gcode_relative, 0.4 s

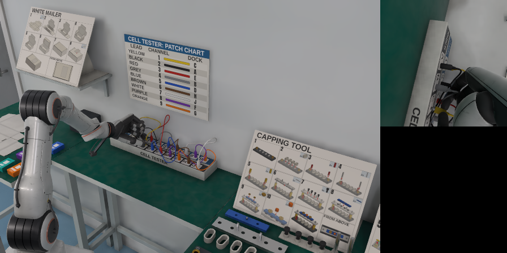R 758 -68 69, 30 -81 -50, 94 35 1, 0, tips 24 52 154, 27 78 156, 9 64 89, -14 61 79, -31 59 72. Base. Camera -620 -691 983, 83 26 -49, 29 -96 -1

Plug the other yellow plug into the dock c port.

G91 G1 X-1.4 Y1.2 Z-3.9
